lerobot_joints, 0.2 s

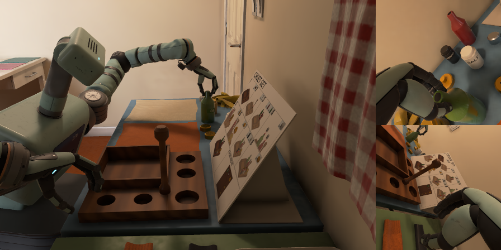R joints 137 142 -80 126 159 -75 -21, 417 -354 172, 38 14 -91, 52 79 33, 40, tips 13 13 104, 18 66 105, 4 65 105. L joints 98 118 -58 104 121 -79 45, 553 461 121, 0 0 -100, -100 -8 0, 15, tips 13 -25 104, 18 -53 105, 3 -53 105. Torso joints 45. Base. Camera 671 -783 482, -15 92 -37, 99 15 -2
{"right_j1.pos": 136.9, "right_j2.pos": 142.1, "right_j3.pos": -80.2, "right_j4.pos": 126.2, "right_j5.pos": 159.4, "right_j6.pos": -74.6, "right_j7.pos": -21.1, "right_grip.pos": 50, "right_thumb_x.pos": 12.7, "right_thumb_y.pos": 13.1, "right_thumb_z.pos": 104.3, "right_index_x.pos": 17.6, "right_index_y.pos": 65.8, "right_index_z.pos": 105.1, "right_middle_x.pos": 3.6, "right_middle_y.pos": 65.4, "right_middle_z.pos": 105.3, "left_j1.pos": 98.4, "left_j2.pos": 117.8, "left_j3.pos": -57.7, "left_j4.pos": 104.2, "left_j5.pos": 121.1, "left_j6.pos": -78.6, "left_j7.pos": 44.9, "left_grip.pos": 19, "left_thumb_x.pos": 12.8, "left_thumb_y.pos": -24.9, "left_thumb_z.pos": 104.3, "left_index_x.pos": 18.3, "left_index_y.pos": -52.5, "left_index_z.pos": 105.4, "left_middle_x.pos": 3.3, "left_middle_y.pos": -53.0, "left_middle_z.pos": 104.6, "t1.pos": 45.1, "forward.pos": 0.0, "left.pos": 0.0, "turn_left.pos": 0.0}

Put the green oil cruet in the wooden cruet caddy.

{"right_j1.pos": 136.9, "right_j2.pos": 142.1, "right_j3.pos": -80.2, "right_j4.pos": 126.2, "right_j5.pos": 159.3, "right_j6.pos": -74.6, "right_j7.pos": -21.1, "right_grip.pos": 49, "right_thumb_x.pos": 12.9, "right_thumb_y.pos": 13.3, "right_thumb_z.pos": 104.1, "right_index_x.pos": 17.5, "right_index_y.pos": 65.9, "right_index_z.pos": 105.1, "right_middle_x.pos": 3.6, "right_middle_y.pos": 65.5, "right_middle_z.pos": 105.2, "left_j1.pos": 98.4, "left_j2.pos": 117.8, "left_j3.pos": -57.7, "left_j4.pos": 104.1, "left_j5.pos": 121.2, "left_j6.pos": -78.6, "left_j7.pos": 44.9, "left_grip.pos": 1, "left_thumb_x.pos": 13.7, "left_thumb_y.pos": -37.3, "left_thumb_z.pos": 100.5, "left_index_x.pos": 16.9, "left_index_y.pos": -43.4, "left_index_z.pos": 102.4, "left_middle_x.pos": 3.5, "left_middle_y.pos": -49.5, "left_middle_z.pos": 103.1, "t1.pos": 45.1, "forward.pos": 0.0, "left.pos": 0.0, "turn_left.pos": 0.0}
